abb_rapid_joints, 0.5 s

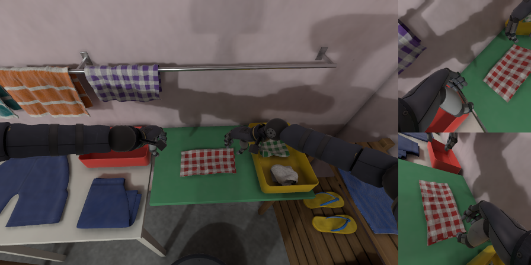R joints 55 43 -79 85 78 -35 -13, 565 -146 898, -1 8 -100, 65 76 6, 34, tips 15 23 124, 21 72 125, 4 73 125, -12 73 122, -27 75 110. L joints 81 48 -112 112 30 -45 79, 527 149 961, 4 -8 -100, -96 26 -6, 44, tips 15 -18 124, 21 -76 125, 4 -76 125, -13 -76 121, -28 -78 109. Torso joints 821. Base. Head 0 50. Camera 127 0 1528, 64 0 -77, 0 -100 0
T_ROB_R: MoveAbsJ [54.8,43.3,-79.2,84.8,78.0,-34.9,-13.4], vmax, fine, tool0;
T_ROB_R: g_MoveTo 34.5;
T_ROB_R: Set_thumb [15.2,22.8,123.9];
T_ROB_R: Set_index [21.0,71.9,125.1];
T_ROB_R: Set_middle [3.8,72.8,125.1];
T_ROB_R: Set_ring [-12.4,72.7,121.8];
T_ROB_R: Set_little [-27.4,75.1,109.6];
T_ROB_L: MoveAbsJ [81.5,48.3,-111.9,111.6,30.5,-45.5,79.2], vmax, fine, tool0;
T_ROB_L: g_MoveTo 43.6;
T_ROB_L: Set_thumb [14.7,-17.5,124.3];
T_ROB_L: Set_index [21.0,-76.2,125.2];
T_ROB_L: Set_middle [4.1,-76.1,125.2];
T_ROB_L: Set_ring [-12.5,-76.4,121.4];
T_ROB_L: Set_little [-27.6,-78.3,109.4];
Set_torso [821.0];
Set_base [0.0,0.0,0.0];
Set_head [0.0,50.1];

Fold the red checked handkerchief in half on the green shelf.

T_ROB_R: MoveAbsJ [52.2,41.0,-75.7,77.3,97.0,-41.5,-48.8], vmax, fine, tool0;
T_ROB_R: g_MoveTo 33.3;
T_ROB_R: Set_thumb [15.3,22.7,124.1];
T_ROB_R: Set_index [21.0,71.2,126.1];
T_ROB_R: Set_middle [3.7,71.6,125.1];
T_ROB_R: Set_ring [-12.4,72.5,121.9];
T_ROB_R: Set_little [-27.4,74.5,109.6];
T_ROB_L: MoveAbsJ [85.3,58.2,-114.9,118.8,32.0,-39.7,69.0], vmax, fine, tool0;
T_ROB_L: g_MoveTo 43.8;
T_ROB_L: Set_thumb [14.8,-17.5,124.3];
T_ROB_L: Set_index [20.9,-75.8,125.2];
T_ROB_L: Set_middle [4.1,-75.7,125.1];
T_ROB_L: Set_ring [-12.5,-76.3,121.4];
Set_head [0.1,50.1];
